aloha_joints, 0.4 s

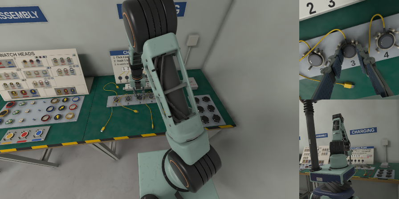R joints -26 37 -11 104 10 39 10, 500 144 36, 1 0 -100, -1 -100 0, 33. Torso joints 322. Base. Camera -7 126 651, 60 -7 -79, -11 -99 0
[-0.447, 0.649, -0.191, 1.819, 0.179, 0.683, 0.169, 0.24, 0.322, 0.000, 0.000, 0.000]

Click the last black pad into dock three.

[-0.447, 0.647, -0.191, 1.823, 0.178, 0.678, 0.169, 0.35, 0.322, 0.000, 0.000, 0.000]
